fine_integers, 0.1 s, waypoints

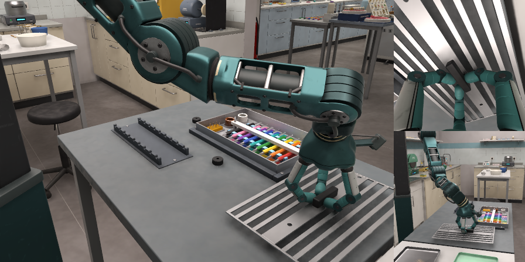R 206 -492 21, 0 0 -100, -100 -2 0, 16, tips 0 -16 135, 17 10 137, -13 7 136. Base. Camera -346 -496 402, 83 38 -42, 41 -91 -2
20602,-49204,2065,-22362,22001,-4,1641,0,-1556,13493,1673,966,13683,-1268,732,13579,0,0,0

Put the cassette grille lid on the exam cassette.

19635,-47354,6303,-20660,23629,-104,158,0,-1256,13293,674,366,13084,-661,428,13076,-11,0,0
